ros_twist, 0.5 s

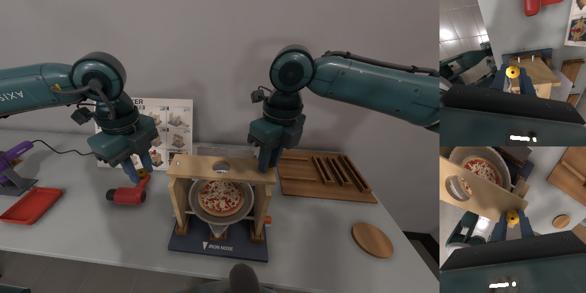R 416 -70 1020, 0 0 -100, 65 -76 0, 25. L 363 218 1013, 0 -1 -100, 93 -36 0, 27. Base. Camera 115 10 1297, 78 9 -61, 11 -99 0

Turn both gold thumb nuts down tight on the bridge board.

right_twist: {linear: {x: 0.000, y: 0.000, z: 0.000}, angular: {x: 0.00, y: 0.00, z: 0.00}}
right_gripper: {position: 0.017}
left_twist: {linear: {x: 0.095, y: -0.115, z: 0.065}, angular: {x: 0.01, y: 0.01, z: 0.13}}
left_gripper: {position: 0.018}
cmd_vel: {linear: {x: 0.000, y: 0.000}, angular: {z: 0.000}}
